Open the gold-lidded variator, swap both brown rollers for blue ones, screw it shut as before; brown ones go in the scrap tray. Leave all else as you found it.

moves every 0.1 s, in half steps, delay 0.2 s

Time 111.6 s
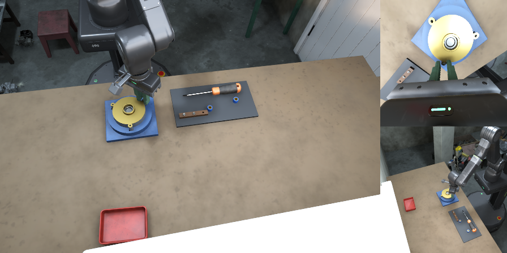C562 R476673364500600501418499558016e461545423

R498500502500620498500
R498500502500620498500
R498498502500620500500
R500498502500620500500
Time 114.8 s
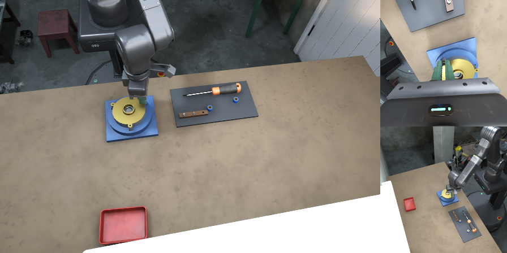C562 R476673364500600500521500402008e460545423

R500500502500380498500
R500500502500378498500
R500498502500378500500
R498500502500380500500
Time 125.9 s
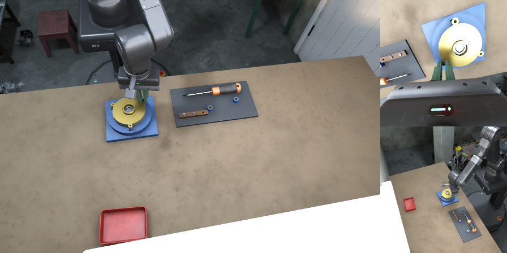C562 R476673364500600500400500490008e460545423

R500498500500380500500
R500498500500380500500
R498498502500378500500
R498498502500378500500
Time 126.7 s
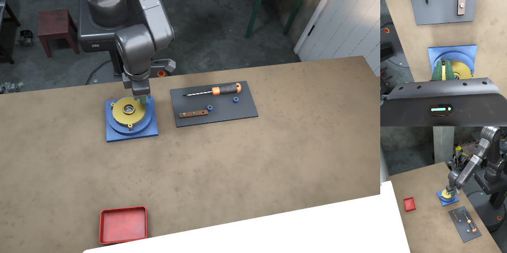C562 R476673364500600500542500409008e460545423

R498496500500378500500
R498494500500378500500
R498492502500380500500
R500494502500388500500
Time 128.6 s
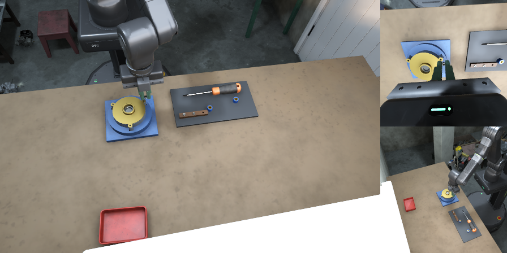C562 R480668364500600500599500517008e460543426

R621518492500600498500
R623524492500602498500
R609528493500592500500
R591528495500580500500
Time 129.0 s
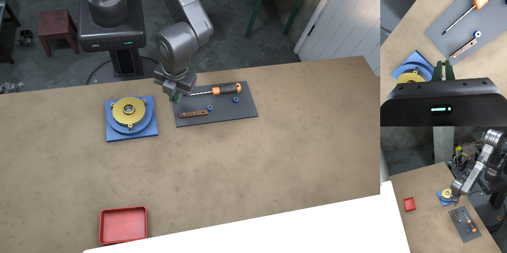C562 R504670362500600500587500452008e471548424

R565526496500562498500
R543524499500546498500
R522518499500530498500
R508514500500518498500
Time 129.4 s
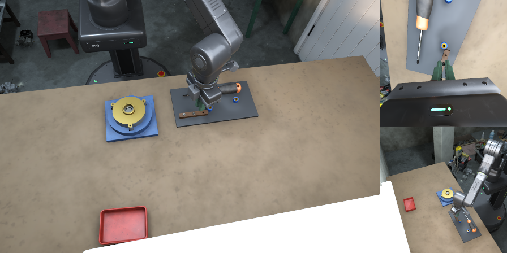C562 R522677361499600500550501414008e484557421

R500506502
hold
hold
R498498500
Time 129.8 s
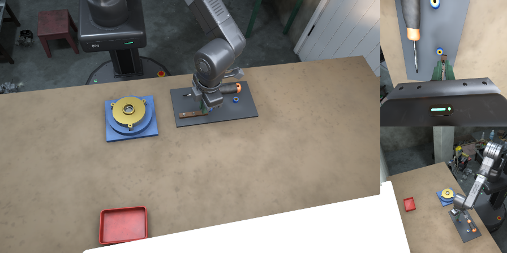C562 R524679361500600500540500408008e486560420

hold
hold
R498498500
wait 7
R498500500
R498506500
R498510502
R497510503
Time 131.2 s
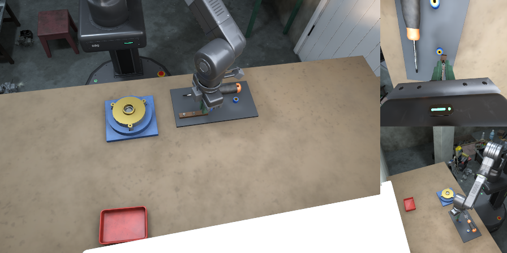C562 R524679360500600500540500408008e486560419

R497510503
R498510500
R498508500
hold
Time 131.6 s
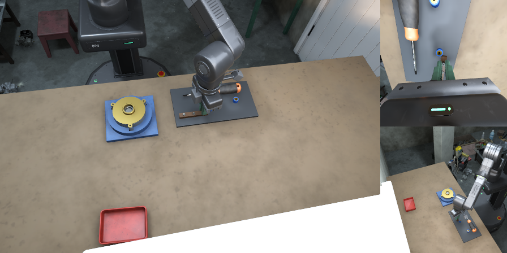C562 R524682361500600500540500408008e487561419

R498500502498500500500
hold
hold
R498498500500500500510
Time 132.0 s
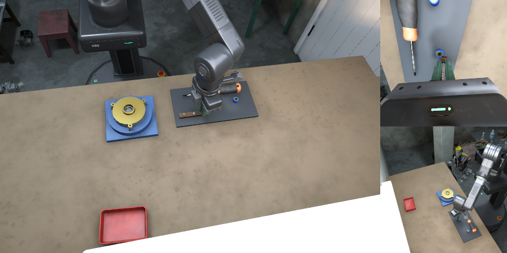C562 R524683361500600500540500408008e488561418

R498498500500500500508
hold
hold
hold
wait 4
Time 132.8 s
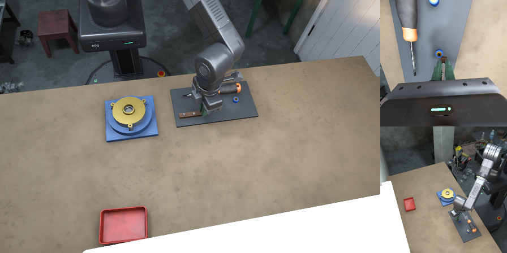C562 R524683360500600500540500408016e488561418

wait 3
R498492502
R494484501500502500536
R480472500500510500500
R459462499500520500500
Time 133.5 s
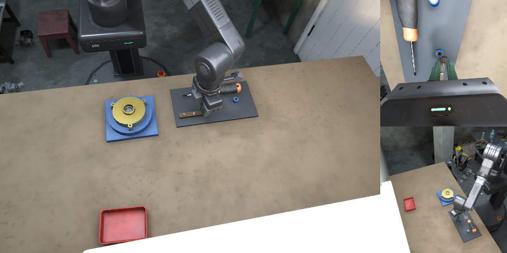C562 R524682361500600500540500408016e487561419

R431454494500528500500
R406456492500534500500
R386460492500540500500
R376466492500544500500
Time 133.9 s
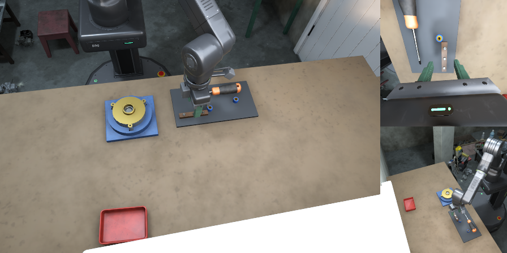C562 R513674359500600500524500403052e481556420

R371472491500544500500
R374478492500542500500
R386486492500538500500
R402494492500534502500
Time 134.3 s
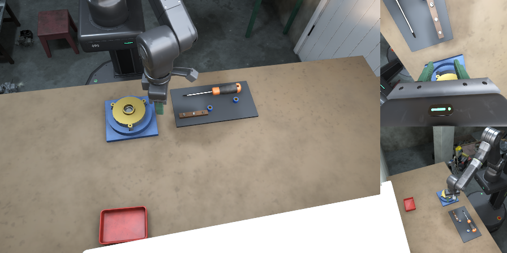C562 R484667357501600500489500401052e462546422

R427502495500526502500
R449508499500518502500
R469512500500512500500
R485512499500508500500
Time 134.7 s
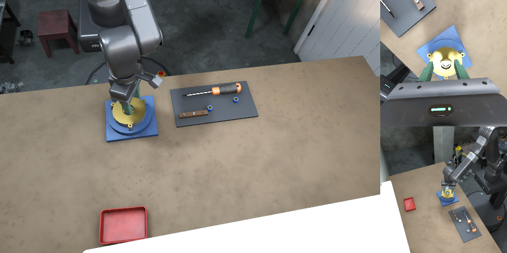C562 R468667356500600500470500405052e456545422

hold
hold
R498498502
R498500502
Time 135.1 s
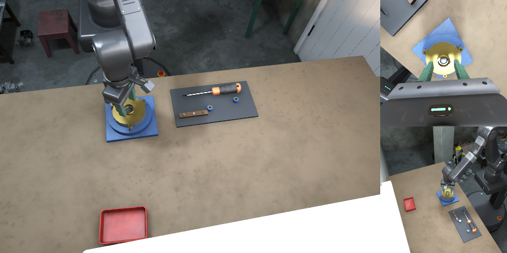C562 R465669355500600500466500406052e455545420

hold
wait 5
R501498504
hold
hold
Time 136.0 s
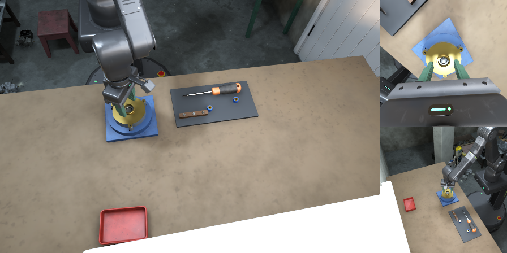C562 R465669355500600500466500406052e455545420

hold
R498510502
R500520502
R500520502
R500514502500500500480
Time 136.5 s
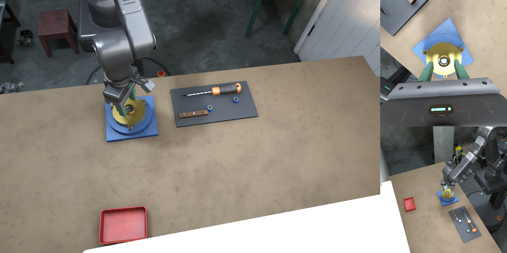C562 R465670355500600500466500406052e455546420

R498506502
hold
hold
hold
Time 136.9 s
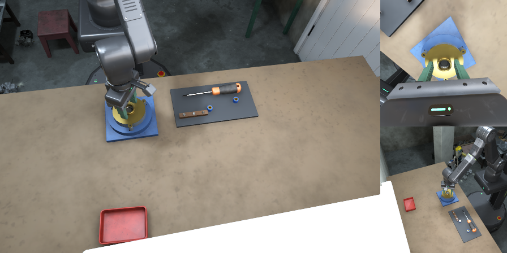C562 R466674356500600501466500406052e456547418

hold
hold
R500498502498500500493
R500498502498500500504
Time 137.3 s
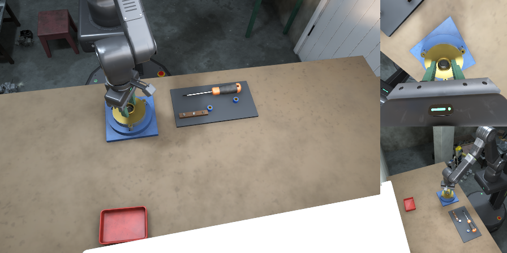C562 R465674355500600500466500406038e456547418

R500498502500500500500
hold
hold
hold
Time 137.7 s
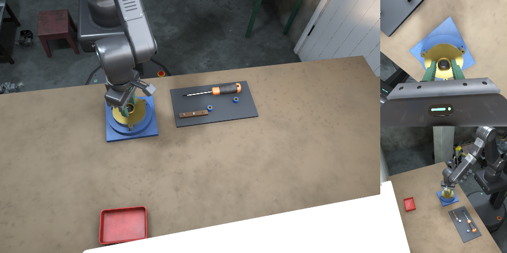C562 R466674355500600500466500406038e456547418

hold
R498490502
R494478501
R471466496
R438464487
R403472478
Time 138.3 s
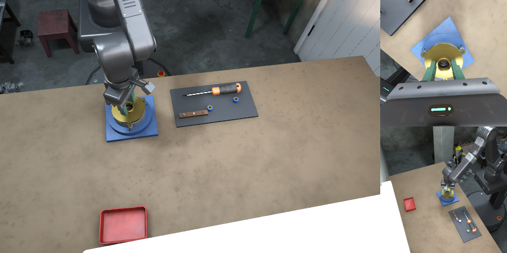C562 R463670355500600500466500406038e454545420

R380488473
R373520472
R384550476
R417570483
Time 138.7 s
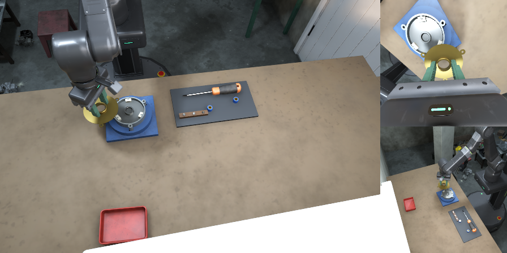C562 R443667350501600500466500406038e446544419

R451574490
R479562496
R492544502
R498526502
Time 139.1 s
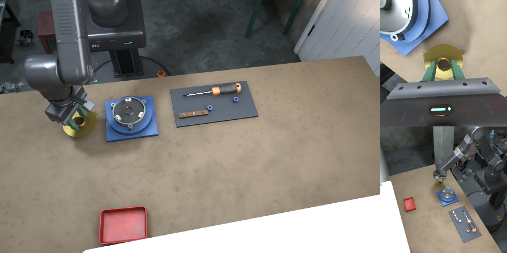C562 R427683346500600500466500406038e438553405

R500516502500500500515
hold
hold
hold
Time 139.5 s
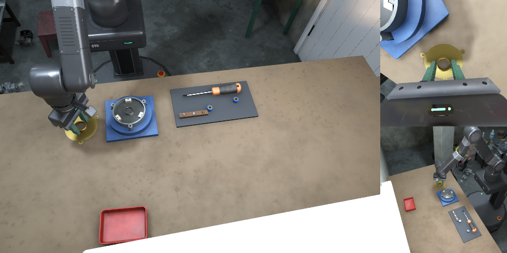C562 R427687346500600500466500406038e439555402

hold
R500500502
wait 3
R500482502
R504464501498500500485
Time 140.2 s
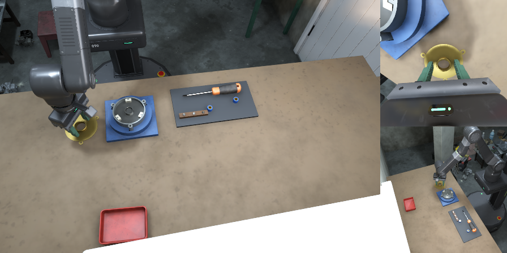C562 R427687346500600500466500406053e439555402

R522446506
R546436513500500500500
R580436522
R610444527
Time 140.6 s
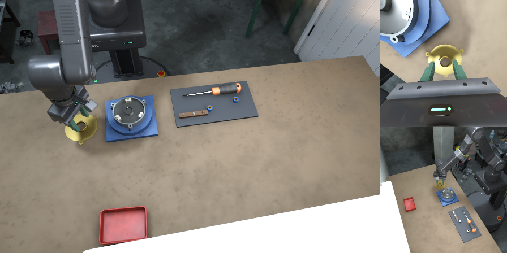C562 R430679347500600500466500406038e439551407

R621460529
R615476529
R591496523
R565510517
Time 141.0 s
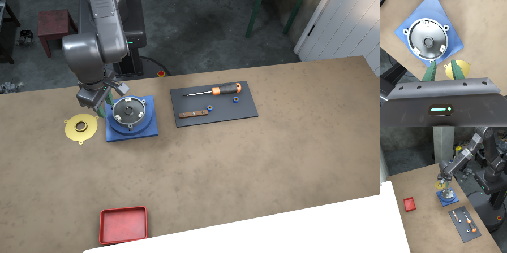C562 R453668352499600500466499406038e448545418

R537518510
R515516505
R503508503
R500502502
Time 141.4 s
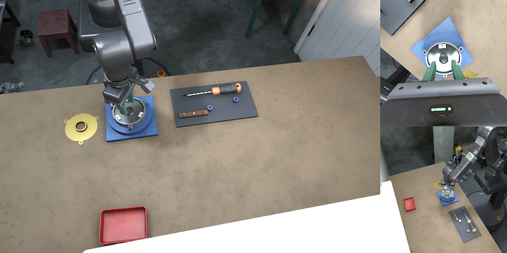C562 R465671355499600500466500406038e455546419

hold
hold
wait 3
R498510500
R496520499
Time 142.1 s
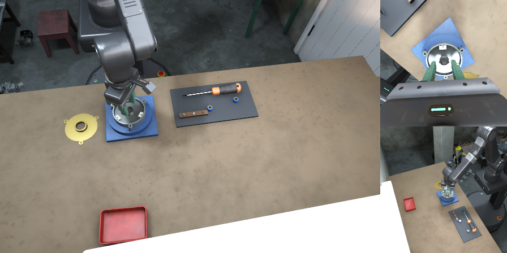C562 R466671355500600500466500406038e456546419

R496522501
R498514500500500500496
R500506502
hold
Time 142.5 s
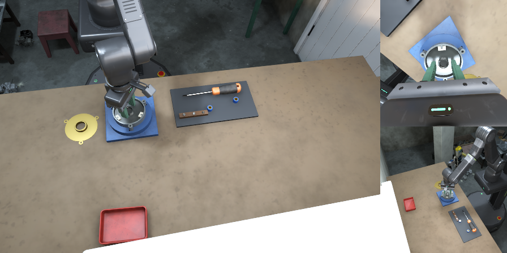C562 R465675355500600500466500406038e456548416

hold
R498500500500500500496
hold
R498498502500500500496
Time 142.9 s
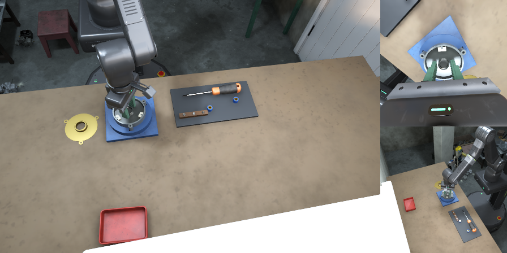C562 R465676355500600500466500406034e457548416

hold
R500498502500500500496
hold
hold
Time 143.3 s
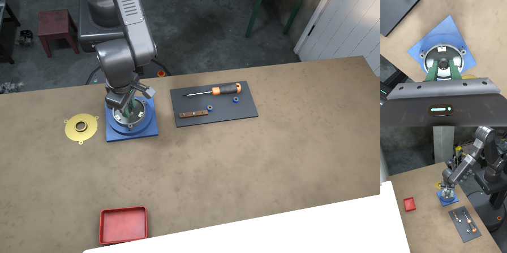C562 R465676355500600500466500406028e457548416

hold
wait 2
R498486500
R498472500
R498466502
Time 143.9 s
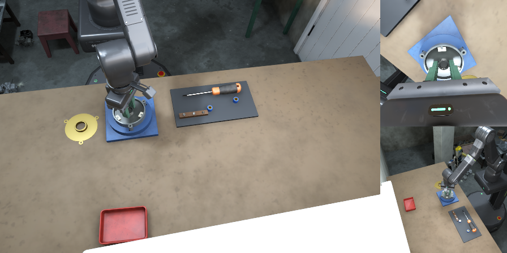C562 R465675355500600500466500406028e456548417

R496466501
R481466498
R460468494
R432476486
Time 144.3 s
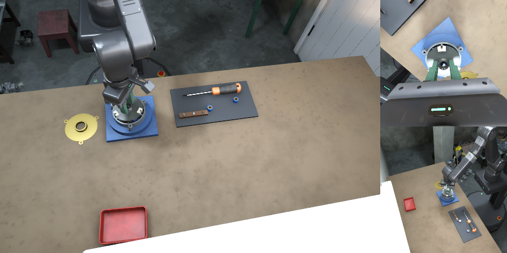C562 R465669355500600500466500406028e455546420

R408486479
R390502475
R384518476
R398538481
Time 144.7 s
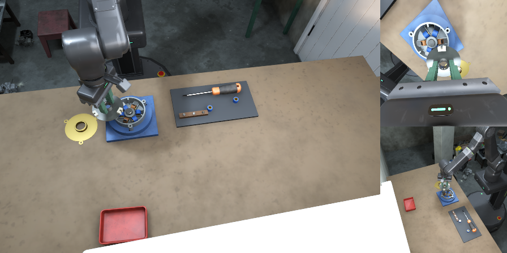C562 R449665351500600500466500406028e448544420

R423548486
R453550492
R477542497498500500500
R492530500
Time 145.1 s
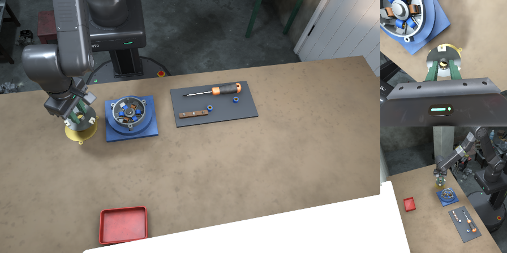C562 R428675347500600501466501406028e439549410

R496518501
R500508502
hold
R500498502
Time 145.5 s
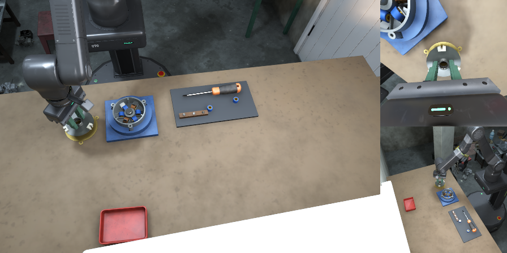C562 R427680346500600500466500406028e438551407

hold
hold
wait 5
R500506502
R498514502
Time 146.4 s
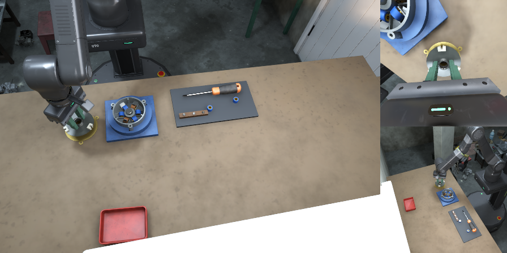C562 R427680346500600500466500406028e438552406

R498516502
R500512502500500500510
hold
R500500502
